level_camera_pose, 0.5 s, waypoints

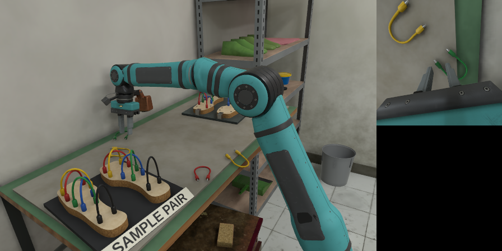R -282 450 1027, -8 99 -15, -87 0 48, 31. Camera 490, -2 39 92, 100 6 0
R430612507492599485413500548031

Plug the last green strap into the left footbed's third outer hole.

R429617507
